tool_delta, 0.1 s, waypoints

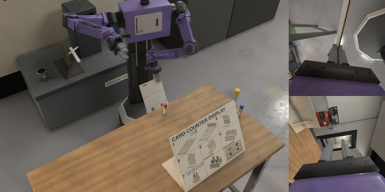R -109 795 1130, 48 0 -88, 1 -100 1, 30. L 90 1430 1664, 27 85 -45, -46 53 71, 6. Base. Camera 2127, -1 69 72, 100 2 0

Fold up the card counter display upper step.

R537472500502517493500 L533412464478530484494 B499500500
